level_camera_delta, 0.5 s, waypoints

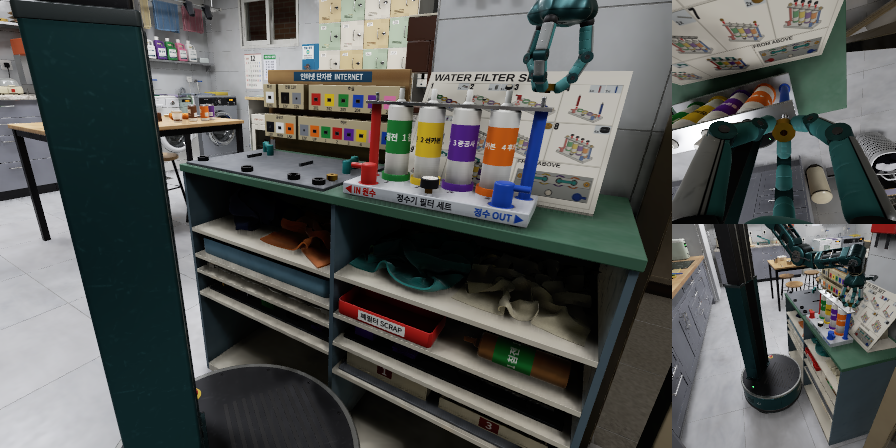R 366 -14 682, 0 100 0, 21 0 -98, 21, tips 0 -19 151, 16 9 153, -16 9 151. Base. Camera 983, 1 35 94, 100 -2 0

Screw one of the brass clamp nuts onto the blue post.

R501517499500499499484t501513494i475487484m522496489 B500500500
